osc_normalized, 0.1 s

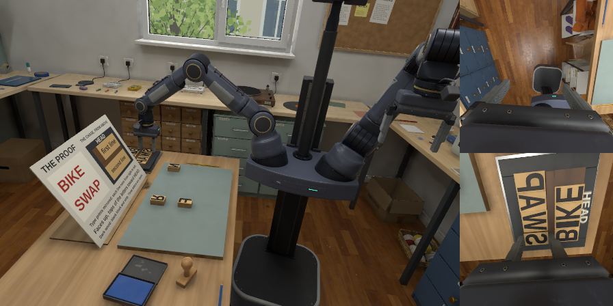R 113 -718 43, -1 0 -100, 22 -97 0, 49. L 443 218 414, 0 0 -100, 0 -100 0, 110. Base. Camera 1176 -52 667, -87 -21 -45, -28 96 8

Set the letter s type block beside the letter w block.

[0.002, -0.001, -0.009, 0.000, 0.000, 0.000, 0.16, 0.000, 0.000, 0.000, 0.000, 0.000, 0.000, -1.00, 0.000, 0.000, 0.000]
